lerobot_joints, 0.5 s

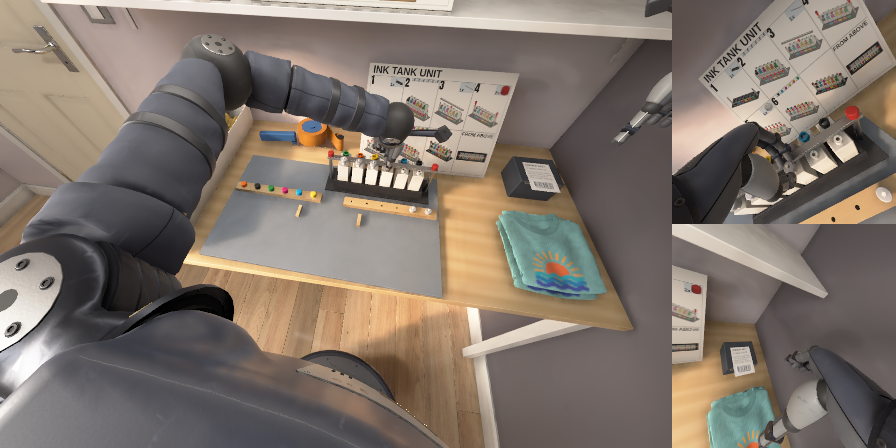R joints 97 34 -80 71 -122 88 -119, 700 -260 343, 0 0 -100, 89 -46 0, 96, tips 15 -12 123, 21 106 124, 4 106 125, -13 107 122, -28 104 102. L joints 95 26 -115 85 56 -62 90, 657 144 126, 1 0 -100, -96 -29 0, 13, tips 15 -31 124, 24 -60 125, 6 -57 125, -10 -43 56, -22 -41 51. Torso joints 715. Base. Head 27 56. Camera 113 32 614, 50 25 -83, 46 -89 0
{"right_j1.pos": 97.2, "right_j2.pos": 33.9, "right_j3.pos": -79.8, "right_j4.pos": 71.2, "right_j5.pos": -122.2, "right_j6.pos": 88.0, "right_j7.pos": -118.8, "right_grip.pos": 100, "right_thumb_x.pos": 15.0, "right_thumb_y.pos": -12.0, "right_thumb_z.pos": 123.1, "right_index_x.pos": 21.1, "right_index_y.pos": 105.7, "right_index_z.pos": 124.2, "right_middle_x.pos": 4.0, "right_middle_y.pos": 106.3, "right_middle_z.pos": 125.3, "right_ring_x.pos": -12.5, "right_ring_y.pos": 106.7, "right_ring_z.pos": 121.6, "right_little_x.pos": -28.1, "right_little_y.pos": 104.4, "right_little_z.pos": 102.2, "left_j1.pos": 95.1, "left_j2.pos": 26.4, "left_j3.pos": -115.0, "left_j4.pos": 84.6, "left_j5.pos": 56.4, "left_j6.pos": -61.9, "left_j7.pos": 90.3, "left_grip.pos": 13, "left_thumb_x.pos": 15.2, "left_thumb_y.pos": -30.9, "left_thumb_z.pos": 124.0, "left_index_x.pos": 23.9, "left_index_y.pos": -59.8, "left_index_z.pos": 124.6, "left_middle_x.pos": 6.3, "left_middle_y.pos": -56.9, "left_middle_z.pos": 125.0, "left_ring_x.pos": -9.7, "left_ring_y.pos": -43.0, "left_ring_z.pos": 55.7, "left_little_x.pos": -21.9, "left_little_y.pos": -41.5, "left_little_z.pos": 51.0, "t1.pos": 715.2, "forward.pos": 0.0, "left.pos": 0.0, "turn_left.pos": 0.0, "pan.pos": 27.1, "tilt.pos": 56.0}

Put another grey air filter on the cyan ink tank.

{"right_j1.pos": 97.2, "right_j2.pos": 33.9, "right_j3.pos": -79.8, "right_j4.pos": 71.2, "right_j5.pos": -122.1, "right_j6.pos": 88.0, "right_j7.pos": -118.8, "right_grip.pos": 100, "right_thumb_x.pos": 14.9, "right_thumb_y.pos": -12.0, "right_thumb_z.pos": 123.1, "right_index_x.pos": 21.1, "right_index_y.pos": 105.6, "right_index_z.pos": 124.2, "right_middle_x.pos": 3.9, "right_middle_y.pos": 106.3, "right_middle_z.pos": 125.3, "right_ring_x.pos": -12.6, "right_ring_y.pos": 106.7, "right_ring_z.pos": 121.6, "right_little_x.pos": -28.2, "right_little_y.pos": 104.3, "right_little_z.pos": 102.2, "left_j1.pos": 95.0, "left_j2.pos": 26.4, "left_j3.pos": -115.0, "left_j4.pos": 84.5, "left_j5.pos": 56.4, "left_j6.pos": -61.9, "left_j7.pos": 90.3, "left_grip.pos": 28, "left_thumb_x.pos": 14.9, "left_thumb_y.pos": -25.3, "left_thumb_z.pos": 124.1, "left_index_x.pos": 23.8, "left_index_y.pos": -67.2, "left_index_z.pos": 124.6, "left_middle_x.pos": 6.3, "left_middle_y.pos": -67.7, "left_middle_z.pos": 125.0, "left_ring_x.pos": -9.7, "left_ring_y.pos": -40.8, "left_ring_z.pos": 61.6, "left_little_x.pos": -21.4, "left_little_y.pos": -39.9, "left_little_z.pos": 55.8, "t1.pos": 715.1, "forward.pos": 0.0, "left.pos": 0.0, "turn_left.pos": 0.0, "pan.pos": 27.1, "tilt.pos": 56.0}
